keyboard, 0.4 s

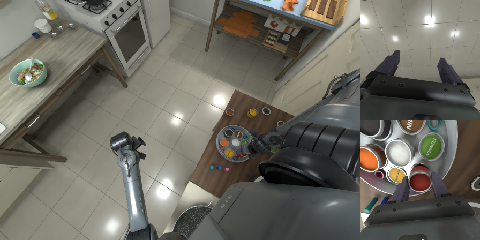R 388 881 134, -1 100 0, 100 1 0, 53. L -241 791 130, 0 100 0, -69 0 -72, 94. Base. Camera 940, 0 93 36, 100 0 0

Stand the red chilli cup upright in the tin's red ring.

R> f15 x6
